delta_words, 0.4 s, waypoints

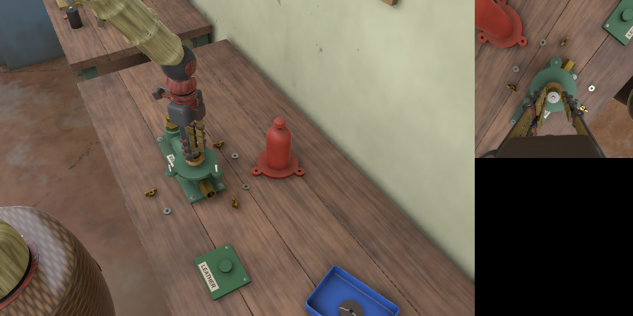R -149 771 778, 1 100 0, -42 0 -91, 35. Camera 902, -3 72 69, 100 3 0

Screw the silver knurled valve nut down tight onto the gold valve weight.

R right 0 tipaway 0 close 19
